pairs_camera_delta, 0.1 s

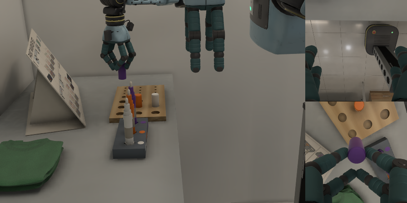R -110 -115 1310, 4 93 36, 86 16 -48, 20, tips 19 -17 131, 19 19 131, -19 6 127, -19 -7 127. L 87 -84 704, 4 93 37, 2 -37 93, 112, tips 19 66 131, 19 -66 131, -19 -66 131, -19 66 131. Base. Camera 560, -4 -93 -37

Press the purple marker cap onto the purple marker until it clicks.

R: position x=+14 y=-12 z=-63 rotation rx=-0.1 ry=+0.1 rz=-0.4 grip=-14 thumb thumb_x=+0 thumb_y=+11 thumb_z=-4 index index_x=+0 index_y=-17 index_z=-6 middle middle_x=+0 middle_y=-3 middle_z=-2 ring ring_x=+0 ring_y=+4 ring_z=-2 | L: position x=+0 y=+0 z=+0 | base forward=+0 left=+0 turn_left=+0.0
